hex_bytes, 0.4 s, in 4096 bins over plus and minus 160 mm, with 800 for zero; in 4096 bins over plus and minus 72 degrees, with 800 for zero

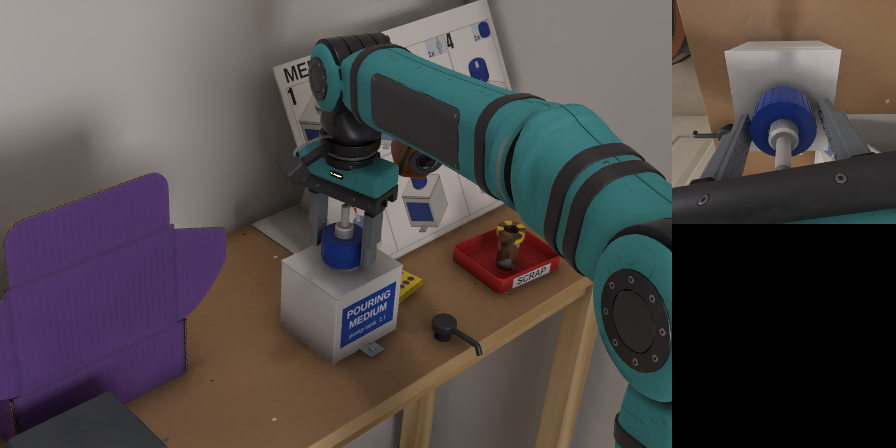R 45 712 1057, 0 100 -1, -82 1 57, 62. Camera 1639, 3 54 84, 100 -5 0

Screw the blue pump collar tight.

7FF7FE7FB8067FA2E1700
